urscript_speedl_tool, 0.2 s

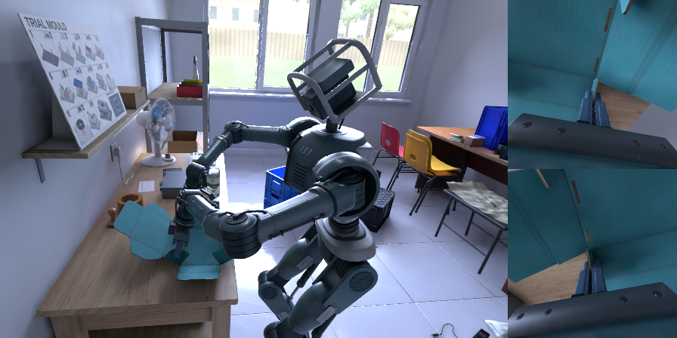R -236 647 1001, -22 98 -2, 9 0 -100, 3. L -218 646 791, -23 97 -2, 9 0 -100, 3. Base. Camera 703, 2 38 92, 100 -6 0

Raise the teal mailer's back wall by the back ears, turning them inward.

speedl(in_tool([0.036, 0.001, 0.003, 0.00, -0.68, 0.00]), a=5) # right
rq_move(246) # right
speedl(in_tool([0.039, 0.002, -0.001, -0.01, -0.65, 0.03]), a=5) # left
rq_move(247) # left
set_base([0.000, 0.000, 0.00])
